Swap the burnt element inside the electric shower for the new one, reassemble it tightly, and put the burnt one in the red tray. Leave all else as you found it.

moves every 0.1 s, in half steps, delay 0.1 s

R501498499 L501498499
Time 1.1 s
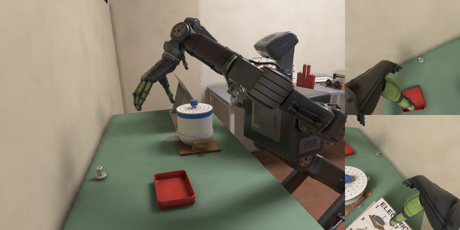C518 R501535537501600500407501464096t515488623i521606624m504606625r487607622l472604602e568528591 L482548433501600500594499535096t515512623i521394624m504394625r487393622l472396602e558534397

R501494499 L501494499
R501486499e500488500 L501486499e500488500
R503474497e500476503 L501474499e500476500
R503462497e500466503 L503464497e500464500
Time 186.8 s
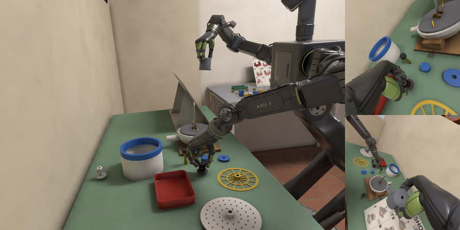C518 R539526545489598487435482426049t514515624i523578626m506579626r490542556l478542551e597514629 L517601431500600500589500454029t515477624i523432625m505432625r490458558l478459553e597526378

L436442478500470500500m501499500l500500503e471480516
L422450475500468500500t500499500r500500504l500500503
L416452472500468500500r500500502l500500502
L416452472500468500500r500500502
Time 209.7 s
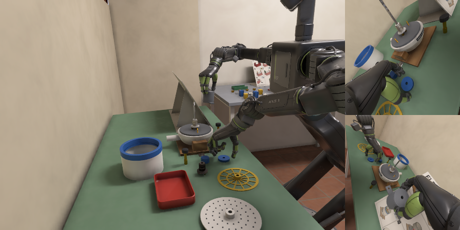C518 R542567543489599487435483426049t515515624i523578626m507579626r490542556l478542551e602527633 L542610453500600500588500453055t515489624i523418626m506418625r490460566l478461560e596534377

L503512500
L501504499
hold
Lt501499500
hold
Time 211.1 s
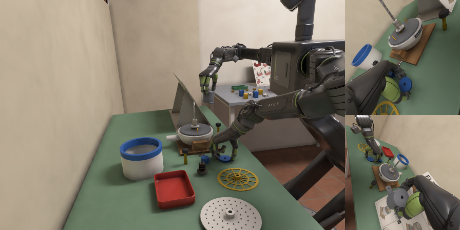C518 R542567543489599487435483426048t515515624i525578626m506579626r490542556l478542551e602527633 L542612453500600501588500453038t515484625i524431626m506431626r490460566l478461560e596535377

Lt500499500i500502499m500505500
Lt501491499i499506498m500503499l500500499
Lt501482497i498509497m500506497r500500497l501500498
L503496500t502475495i498512497m500509496l501500497e496492501
L498470504r500500497
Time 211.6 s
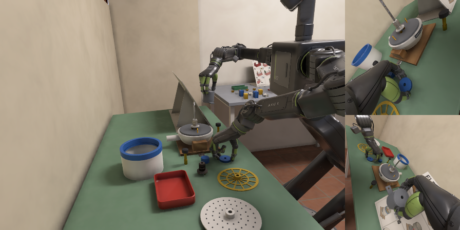C518 R542567543489599487435483426048t515515624i525578626m506579626r490542556l478542551e602527633 L542611453500600500588500453036t515483625i524433625m506432625r490460564l479461558e595534377

L494438511t502476495i499513497m500510497r500500497l501499497
L486420529r500500497
L479414545l501499498
L473414553m499510496r500500497l500500498
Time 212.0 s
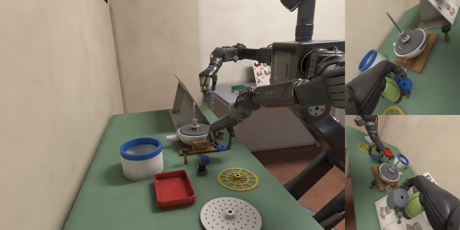C518 R542567543489599488435483426048t515515624i525578626m506579626r490542556l478542551e602527633 L538596459500600501588500453035t514483625i525433626m507432625r490460560l479460555e592529379

Rt502523496i498489498 L470416556e445458535
L468414557r500499497l500500498e445448540
L470416556
L471414554
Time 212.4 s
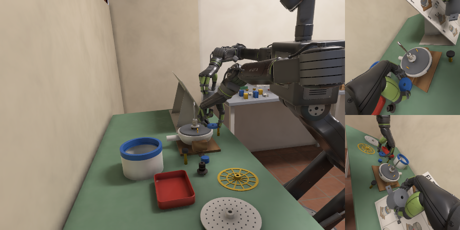C518 R542568543489599487435483426049t515515624i524578626m506579626r490542556l478542551e602527633 L531578471500600500588500453035t514483625i525434626m506432625r490459558l479460552e580519387

L471416554r500499499l500499499
L473420553
L474426549
L476434544r499499499l500499499e474458546
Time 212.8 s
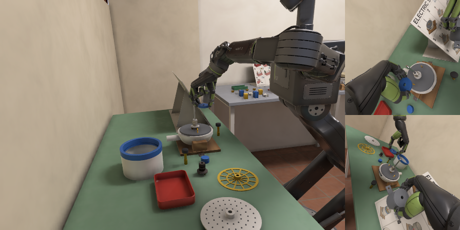C518 R542567544489599487435483426049t515515624i524578626m506579626r490542556l478542551e602527633 L524561483500600500588500453035t514483625i525434626m506432625r490459557l479459552e571510398

L477446543
L479466539
L482490533
L488514519
